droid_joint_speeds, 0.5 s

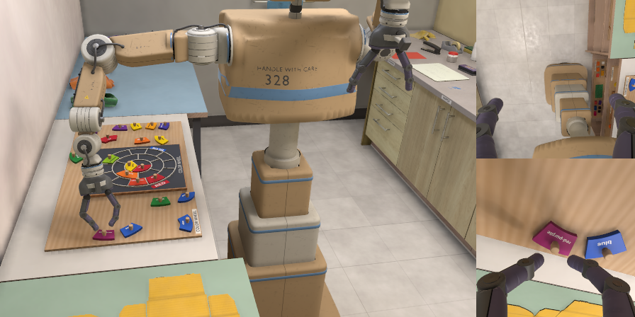R joints 94 96 -138 90 -28 7 -23, 245 -596 57, 31 10 -95, -31 95 0, 28, tips 0 -22 146, 0 22 146. L joints 157 -8 -145 76 -37 78 -92, 394 109 509, 0 0 -100, 0 -100 0, 126, tips 0 75 146, 0 -74 147. Torso joints 557. Base. Camera 1381 -420 897, -86 16 -49, 17 98 3

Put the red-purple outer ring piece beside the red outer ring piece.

[-0.08, -0.13, -0.15, -0.09, 0.25, 0.05, 0.10, 0.88, 0.000, 0.017, 0.000, 0.000, -0.014, 0.000, 0.00, 0.00, 0.00, 0.00, 0.00, 0.00, 0.00, 0.00, 0.000, 0.000, 0.000, 0.000, 0.000, 0.000, 0.000, 0.000, 0.000, 0.000]
